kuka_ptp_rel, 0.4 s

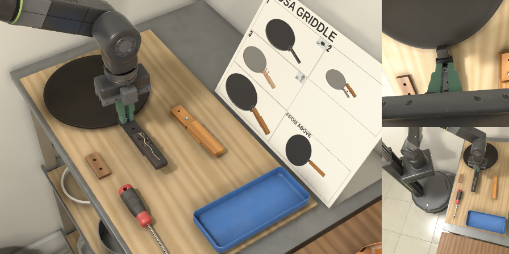R joints 27 39 83 0 59 -85, 486 -289 61, 0 1 -100, 85 -53 0, 8. Torso joints 418. Camera -215 -880 996, 58 35 -73, 52 -86 0

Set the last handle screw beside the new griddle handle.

PTP_REL {A1 -0.07, A2 -0.07, A3 0.15, A4 -0.20, A5 -0.19, A6 -47.09}
GRIP(0.0)
